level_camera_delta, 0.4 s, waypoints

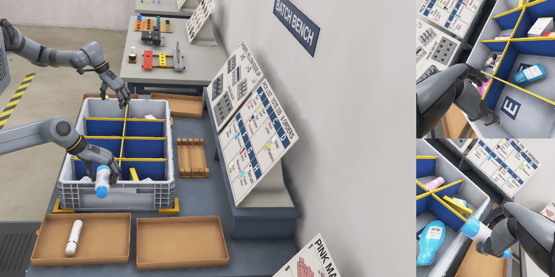R -262 808 1030, 5 100 1, 98 -5 18, 38, tips 17 20 124, 26 74 125, 6 74 124, -15 73 121. L -333 809 1556, -5 98 18, -92 -11 37, 78, tips 17 1 124, 28 -94 125, 6 -94 125, -17 -95 121. Base. Camera 972, 5 52 85, 100 -9 0

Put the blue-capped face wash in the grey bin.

R480500620500499500485t502519496i499490498m500495499r500497499 L480500580485474499501t500500500i500500500m500500500r500501500 B500500500
